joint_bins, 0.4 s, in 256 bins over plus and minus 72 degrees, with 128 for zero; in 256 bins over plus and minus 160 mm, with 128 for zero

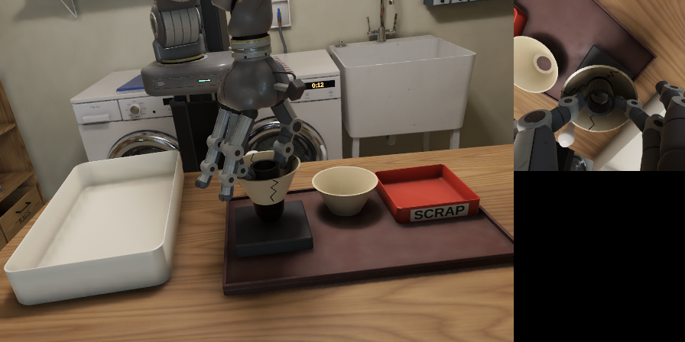R joints -36 43 -9 79 -12 70 50, 620 325 150, 0 0 -100, 72 -69 0, 41, tips 0 -33 176, 30 96 176, 0 31 178, -30 102 174. Torso joints 790. Camera 1251 458 440, -88 -21 -42, -17 98 -11

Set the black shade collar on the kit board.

140 127 146 128 114 127 54 44 128 128 128 128 128 128 128 128 128 128 128 128 128
